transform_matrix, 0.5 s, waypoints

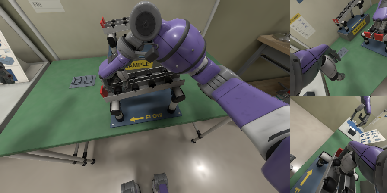R 420 36 1013, 1 0 -100, -1 100 0, 13, tips 15 27 124, 15 66 125, 7 45 62, -10 42 56. L 409 330 1097, 0 0 -100, -96 29 0, 46, tips 15 -16 124, 24 -77 125, 7 -77 126, -10 -40 66. Base. Head -11 52. Camera 168 -15 1278, 60 -12 -79, -20 -98 0
right matrix: -1.000 -0.007 0.014 0.420 -0.007 1.000 -0.001 0.036 -0.014 -0.001 -1.000 1.013; gripper: 0.013; thumb: 0.015 0.027 0.124; index: 0.015 0.066 0.125; middle: 0.007 0.045 0.062; ring: -0.010 0.042 0.056
left matrix: -0.291 -0.957 0.001 0.409 -0.957 0.291 -0.005 0.330 0.004 -0.002 -1.000 1.097; gripper: 0.046; thumb: 0.015 -0.016 0.124; index: 0.024 -0.077 0.125; middle: 0.007 -0.077 0.126; ring: -0.010 -0.040 0.066
base: 0.000 0.000 0.000
head: -0.199 0.913

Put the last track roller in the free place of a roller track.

right matrix: -1.000 -0.006 0.014 0.420 -0.006 1.000 -0.001 0.036 -0.014 -0.001 -1.000 1.007; gripper: 0.012; thumb: 0.015 0.026 0.124; index: 0.015 0.067 0.125
left thumb: 0.015 -0.017 0.124; index: 0.024 -0.076 0.125; middle: 0.007 -0.076 0.125
head: -0.201 0.913
